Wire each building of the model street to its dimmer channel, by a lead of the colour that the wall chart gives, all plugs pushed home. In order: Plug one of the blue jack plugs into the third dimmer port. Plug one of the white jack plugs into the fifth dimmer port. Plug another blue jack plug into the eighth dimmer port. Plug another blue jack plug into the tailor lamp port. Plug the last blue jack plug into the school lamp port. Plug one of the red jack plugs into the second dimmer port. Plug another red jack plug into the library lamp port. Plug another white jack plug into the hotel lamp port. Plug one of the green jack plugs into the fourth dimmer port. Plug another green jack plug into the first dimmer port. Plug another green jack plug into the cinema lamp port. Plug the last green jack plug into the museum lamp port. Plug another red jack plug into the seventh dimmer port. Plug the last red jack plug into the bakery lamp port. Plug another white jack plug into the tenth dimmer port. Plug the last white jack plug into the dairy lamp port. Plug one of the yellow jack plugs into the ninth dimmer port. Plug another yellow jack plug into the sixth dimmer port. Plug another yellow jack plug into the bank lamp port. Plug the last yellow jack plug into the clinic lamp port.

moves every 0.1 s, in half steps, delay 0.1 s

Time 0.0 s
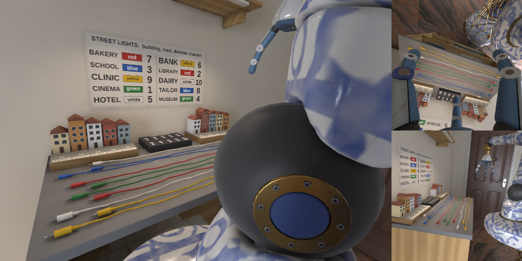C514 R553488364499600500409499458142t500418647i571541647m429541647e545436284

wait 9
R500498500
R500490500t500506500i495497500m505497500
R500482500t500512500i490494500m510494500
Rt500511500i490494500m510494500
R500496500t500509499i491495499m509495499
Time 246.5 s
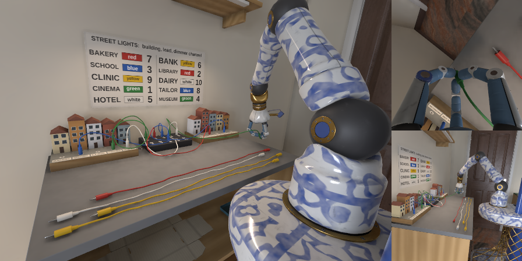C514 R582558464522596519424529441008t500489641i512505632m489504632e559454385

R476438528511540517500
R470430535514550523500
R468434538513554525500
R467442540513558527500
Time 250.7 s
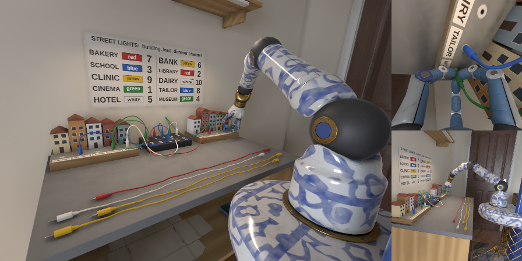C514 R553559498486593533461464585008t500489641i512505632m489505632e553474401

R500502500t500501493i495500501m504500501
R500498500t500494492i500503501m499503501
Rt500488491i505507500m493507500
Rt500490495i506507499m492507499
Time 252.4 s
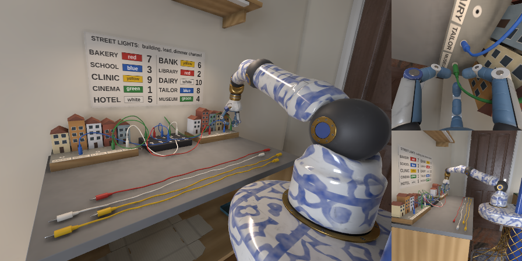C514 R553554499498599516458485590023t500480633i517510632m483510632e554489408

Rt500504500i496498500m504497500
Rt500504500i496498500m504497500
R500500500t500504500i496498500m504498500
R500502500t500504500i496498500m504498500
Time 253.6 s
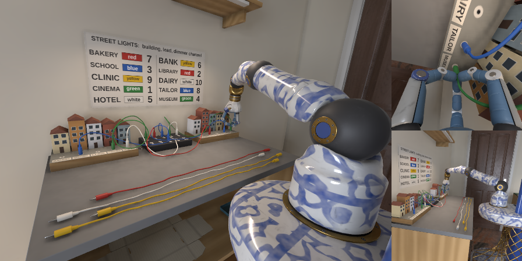C514 R553555499498599515458485590003t500491631i508507632m493505632e554490408

R502522502t500513492i483488486m516490486
Ri482488485m517490485
hold
R499518504t500514491i481487484m518489484
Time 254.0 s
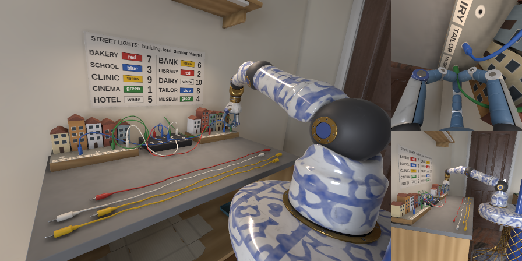C514 R553557499498599515458485590003t500491631i508507632m493505632e554491408

Rt500514490i481487483m518489483
Rt500515490m519488482
R499516504
R499512504t500509493i487490488m512492488
R499506504t500496500i500498497m499500497
R499502504t500487502i509504500m489506500
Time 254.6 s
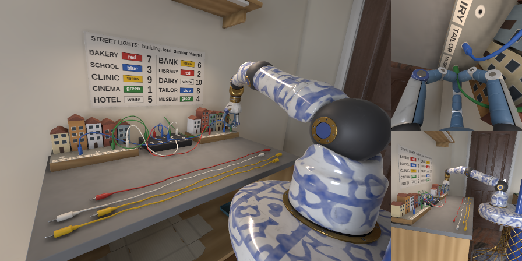C514 R553557499498599515458486590003t500491631i508507632m493505632e554491408

R500498502t500486503i512506501m487507501
R500492500t500487503m488507502
R500484500t500495501i506504502m495503502
R498476500t500500499i504503502m499501501
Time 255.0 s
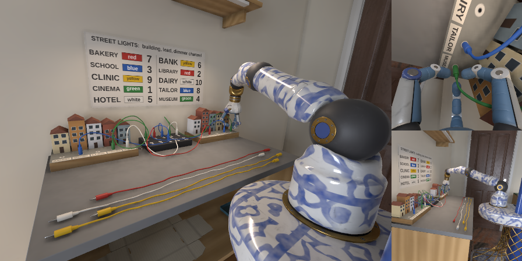C514 R553556499499599515458486590026t500477633i518509632m482510632e554491409

R498464500
R499438496500498498500i502503501
R500414488501492496500t500501500
R508408473499478494500
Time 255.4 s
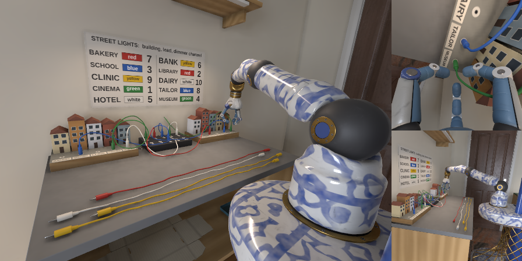C514 R553546499499599516456486589029t500477632i521510633m481511633e555487407

R518422461497464487500i499501500
R528452442497452483500i498499499
R531482427496444481500
R534496415494440480500
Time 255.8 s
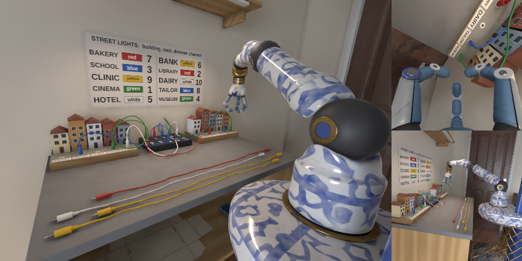C514 R556533491503599515436490576030t500478632i520513633m481511633e553473400

R536500415492440480500i499499500e486424430
R535502417492442478500e491434433
R534504415490440478500
R533516417488440479500
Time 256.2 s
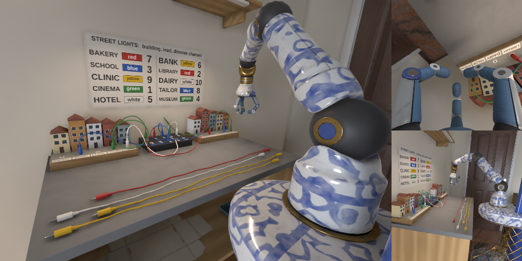C514 R564533474510598515409503541028t500478633i519511633m481511633e550455384

R535530419488442479500
R535548419488442479500
R533562421486442481500
R531572429485448483500
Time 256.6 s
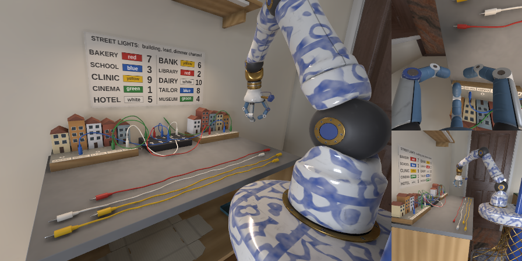C514 R572539456518597515402519498028t500478632i519511633m481511633e553445372

R527574436487454483500
R520562451490464488500
R514548464491474492500
R509530477495486495500
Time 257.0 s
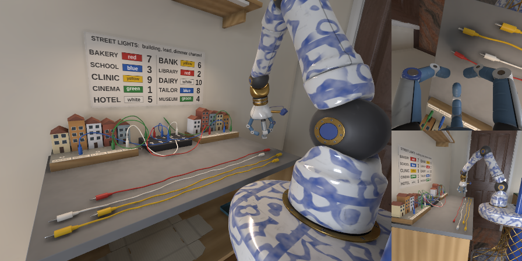C514 R578554442524596514411528463028t500478632i519511633m481511633e554444370

R504516489498492498500
hold
hold
hold
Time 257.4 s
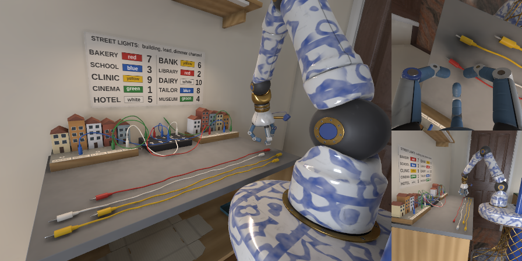C514 R579558439526596513415529455028t500478633i519511633m481511633e554444370

hold
hold
R505510503500502500500
R513522505
R521534508500504498500
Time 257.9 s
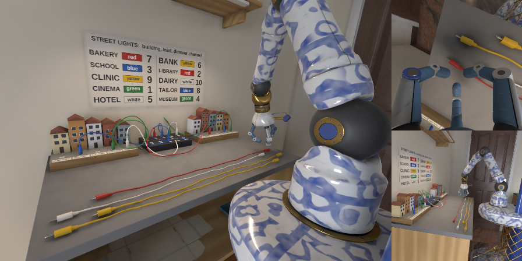C514 R580560439526596513415529456028t500478632i519511633m481511633e554444371

R523538509
R515536507500502500500
R509528504
R504520503
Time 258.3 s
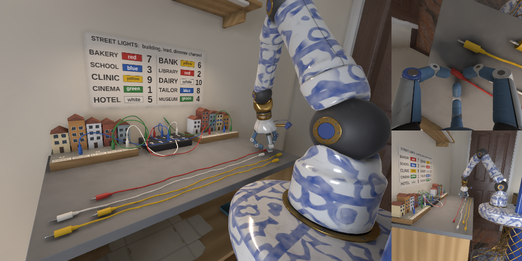C514 R584567441526596512414529458028t500478633i519511633m481511633e554448377

R502514500
hold
hold
hold
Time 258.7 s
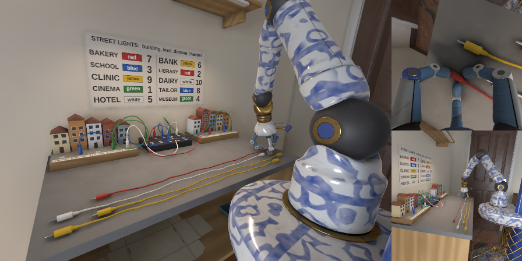C514 R584569441526596513414529458027t500478632i518511632m481511632e554450379

Rt500505500i496498500m504498500
hold
Rt500499500m504498500
Rt500497500i496498500m504498500
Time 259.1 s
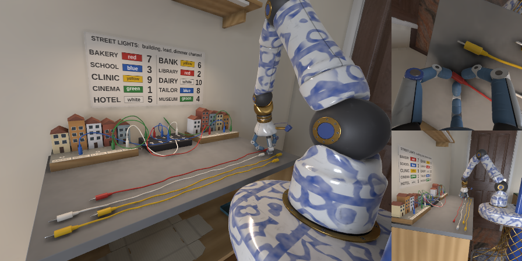C514 R584569441526596513414529458020t500481632i515509632m484509632e554450379

Ri496498501m504498501
Rm504498501
Ri496498500m504498500
Rt500507497i493496495m507497495
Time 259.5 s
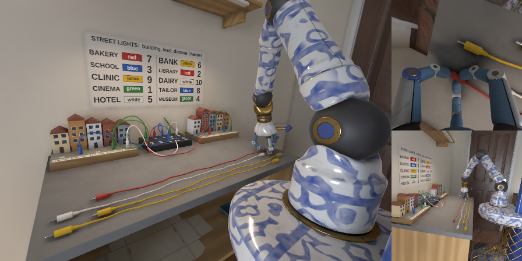C514 R584569441526596513414529458017t500478632i512507633m488506633e554450379

R500502502t500513493i486492488m514493488
Rt500517490i481490482m519490482
Rt500514492
hold
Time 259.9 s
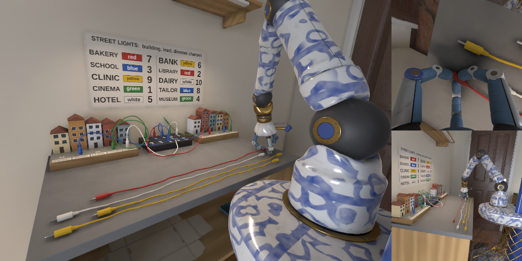C514 R584569441527596513414529458012t500483630i511505631m489506631e554450379

hold
hold
hold
hold
R500498500
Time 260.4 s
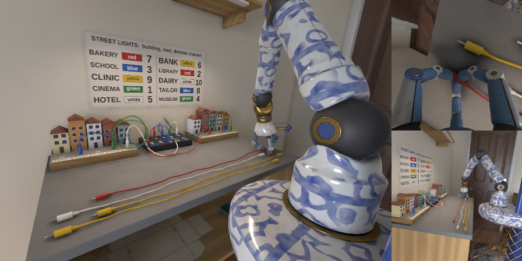C514 R584569441527596513414529458011t500483631i511505631m489506631e554450379

R500492500
R498482498
R493470494
R487466491i481492484m519491484e491484474
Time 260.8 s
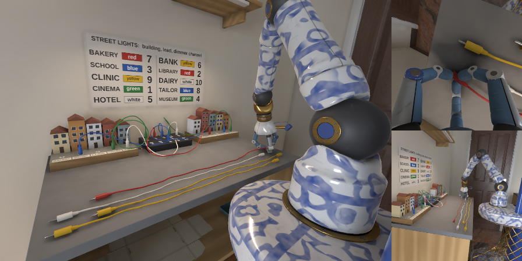C514 R584567441526596513414529458011t500483631i511505631m489506631e555448377

R484466489
R482474488
R486482491
R491490494
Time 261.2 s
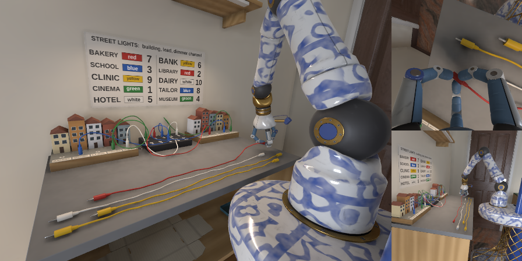C514 R581561439526596513414529458011t500484631i511505631m489506631e553445372

hold
hold
R500500500
hold
Rt500507507i485494489m514494490
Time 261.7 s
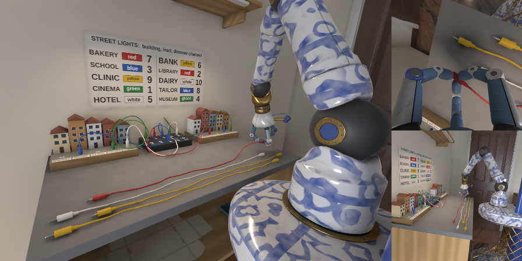C514 R580560438526596513414529458011t500484631i511505631m489506631e553445371

hold
hold
Rt500506501m515495489
Rt500506501
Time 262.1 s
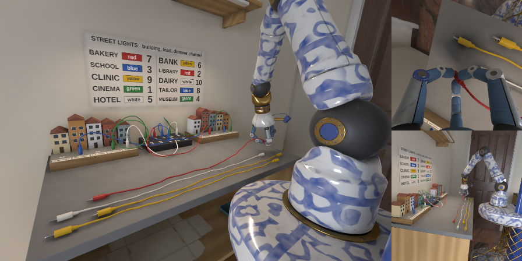C514 R580560438526596513414529458009t500487639i511505632m488505632e553445371

Rt500506501i484496489
hold
hold
hold
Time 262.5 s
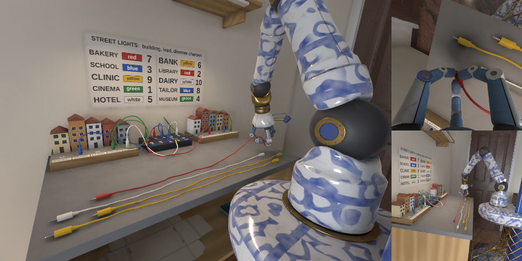C514 R580560438526596513414529458008t500489642i511505632m488505632e553445371

hold
hold
hold
hold
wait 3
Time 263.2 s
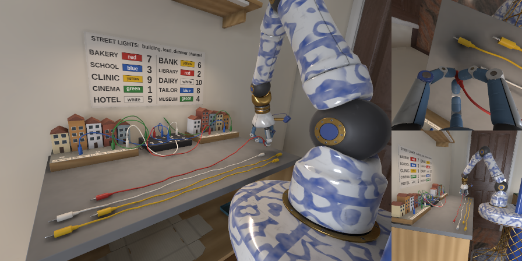C514 R580560438526596513414529458008t500489642i511505632m488505632e553445371

hold
R488492500502504502500
R471480500503508505500
R447462499504514509500
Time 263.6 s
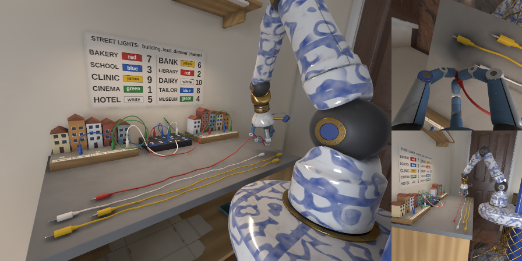C514 R578559438526596513413529460008t500489642i511505632m488505632e553444370

R427448499505520513500
R406438499507524516500
R394436501508526520500
R386440499508528522500
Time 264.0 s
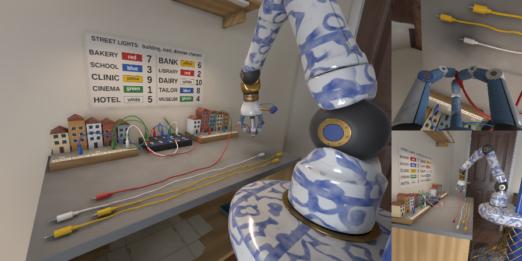C514 R558546438517597515405520477008t500489642i511505632m488505632e552440361

R382448500506530522500
R377464501503530523500
R371474500505532526500
R369486500505532526500
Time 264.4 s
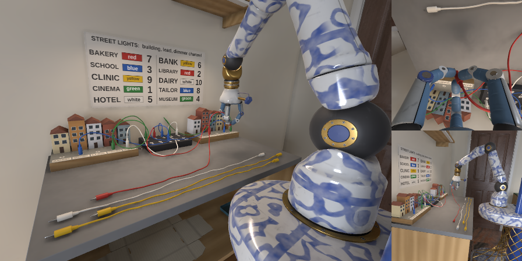C514 R535538438506598516400507497008t500489642i511505632m488505632e549439358

R369494500503532525500
R369500500501532525500
R371500500501530525500e454518505
R371500500501530525500
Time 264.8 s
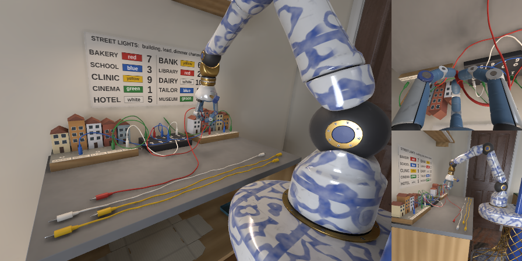C514 R507536438494598518403490521008t500489642i511505632m488505632e542442358

R369502502501532527500
R369502502499532526500
R373506501497530526500
R392532498497526524500
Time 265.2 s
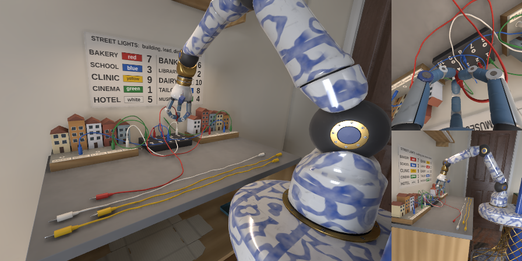C514 R475537438480596520415473545008t500489642i511505632m488505632e529449361

R418556502498524522500
R453566503499516516500
R484562501500508510500
R500542502
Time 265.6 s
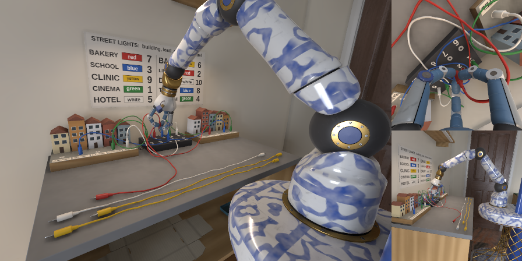C514 R463549438473594522425465556008t500489642i511505632m488505632e522455364

R502522500
R502508500
R502502500500502500500
hold
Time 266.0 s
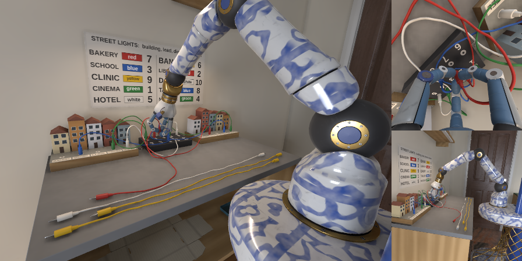C514 R463552438472593522425464556008t500489642i511505632m488505632e522456365

hold
hold
R502504498
R503508496
R506512493
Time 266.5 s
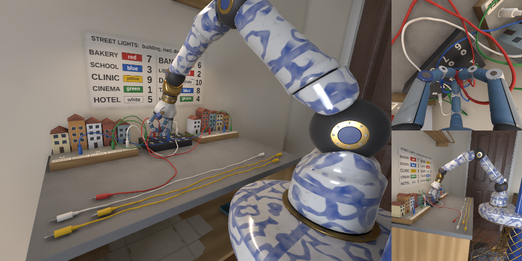C514 R464552438472593522426464557008t500489642i511505632m488505632e522456365

R508514491502500500500
R505514497
R501512506
R498510510
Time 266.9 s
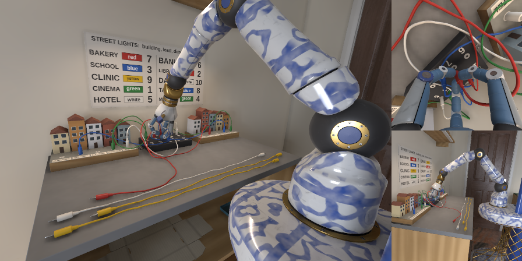C514 R465555437472593523426464556008t500489642i511505632m488505632e522455365

R499508506
R499510504
R500510502
R500512500
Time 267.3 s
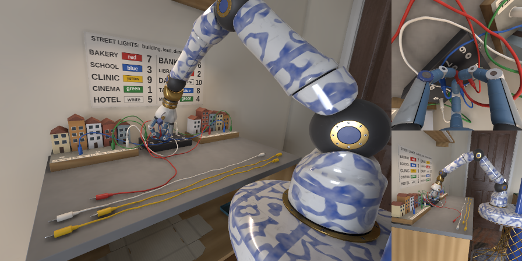C514 R464557439472593523426464556008t500489642i511506632m488505632e521457366

R502514500
R502512500
R500512500
hold
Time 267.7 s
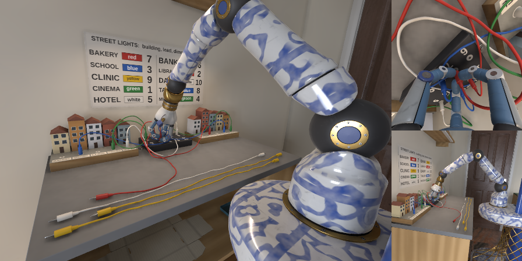C514 R464559439472593523426464556008t500489642i511506632m488505632e521458367

hold
hold
R502502500t500498490i499500501m502501501
R502498500t500491488i504503501m497504501
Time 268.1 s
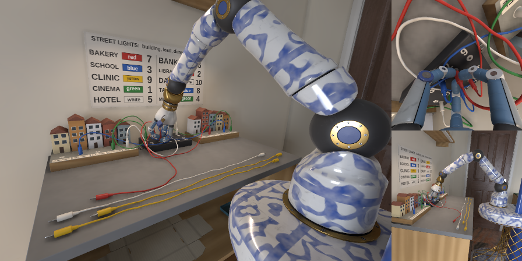C514 R464559439472593523426464556008t500489642i511506632m488505632e521458367

Rt500486490i508505501m494506501
R500498500498500500500t500491497i508506500m494506500
R498494502495498495500t500498501i505503500m494504500
R497490504492500488500t500502502i501501500
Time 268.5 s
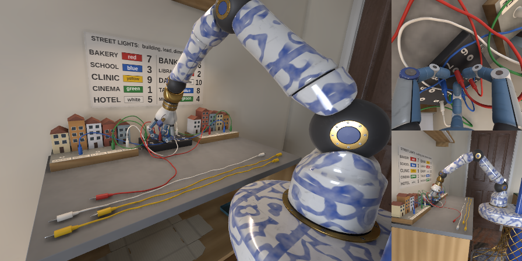C514 R464558439473594522425465557026t500478631i518511633m483511633e521458367

R495486503488500481500i499499500
R495482505484500476500m500499500
R497482505486500479500m502498499
R497486504489500483500
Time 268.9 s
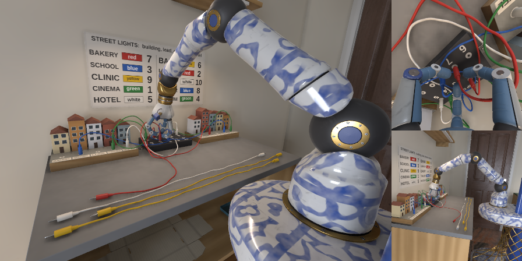C514 R464555439487599512421483559026t500480632i518510633m481512633e515464369

Rm502499500
R500498500498500498500m501499500
hold
hold
R500500500498502500500t500502500i497498499m502499500
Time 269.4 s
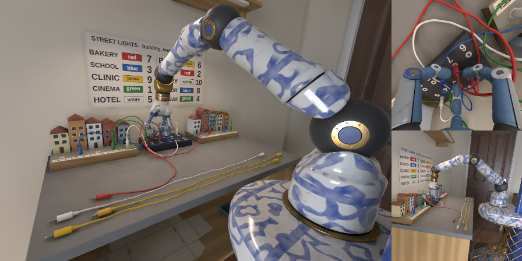C514 R464554439491599509420487559025t500480633i518510633m482510632e514466370

R500500500t500505500i495497499m504498500
Ri495497500m504498500
R500500500t500504500i496498500m504497500
R500502500t500504500i496498500m504497500
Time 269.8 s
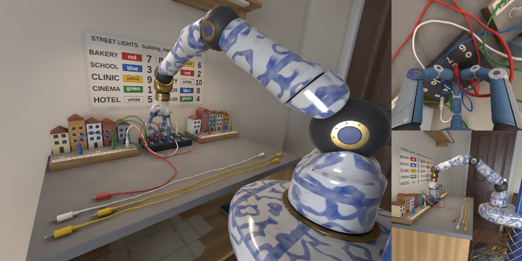C514 R464554439491599508421488560016t500484632i513508633m486508632e514467371

Rt500504500i496498500m504497500
R500502500t500504500i496498500m504498500
R500504500t500504500i496498500m504498500
R500508500t500505500i496497500m504498500
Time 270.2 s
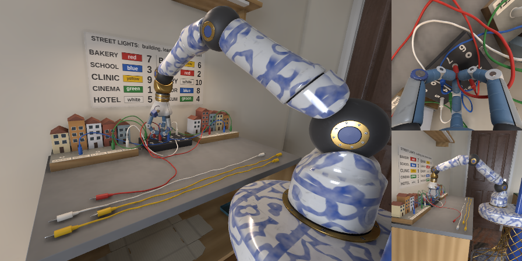C514 R463555439491599508421488560006t500489633i509505633m490505633e514467371

R500510500t500505500i499500500m501500500
R500516500t500505497i492495494m508495494
R500520500t500511492i484490486m516490486
R500524502t500515488i478486479m522486479e488512498
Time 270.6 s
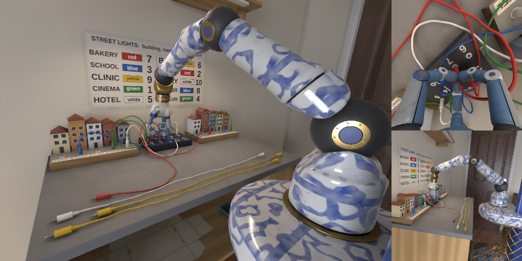C514 R464555439491599509421488560002t500492631i508506632m492506632e514467371

R500524502i479486480m521487480e488512498
R498520502e494508501
Re497506504
hold
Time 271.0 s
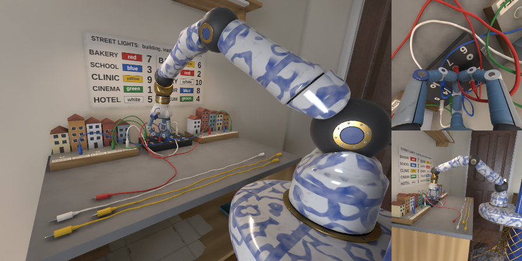C514 R464556439491599509421488560002t500492631i508506632m492506632e513468370

hold
R500512502t500513490i481488483m519489483
R500506502t500502496i492494492m508495492
R500502502t500491500i506502499m494503499
R500500502t500486502i511506500m489506500
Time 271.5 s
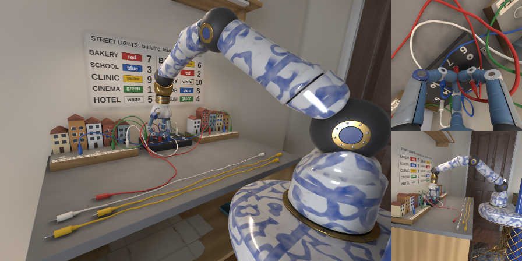C514 R463557439491599508421488560003t500490630i508504631m492505631e513468370

R500492500t500485504i513508502m487508502
R500484500t500492501i508505502m492505502
R500476500500502500500t500498500m497502501
R500464500t500501499
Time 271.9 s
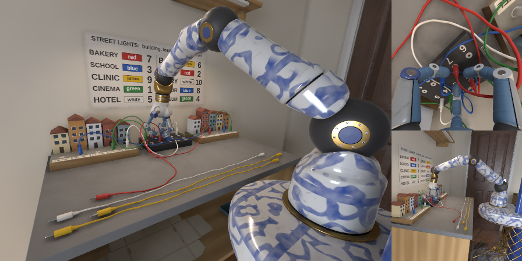C514 R464554439491599508421488561030t500477633i519511632m480511633e513467370

R500438500500504500500
R499416496498510502500
R496412469493524503500
R492424439491538506500
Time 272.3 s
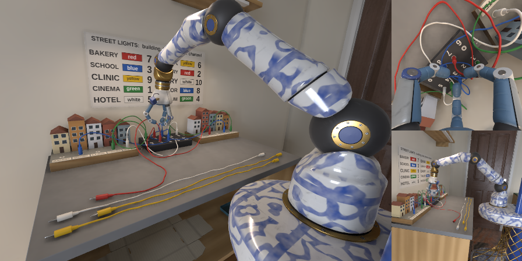C514 R463540438491599508425488565029t500478633i520511633m480512633e515464369

R487456414488550508500
R486484399484560507500
R485500395482560507500i499500500
R486500391482562507500
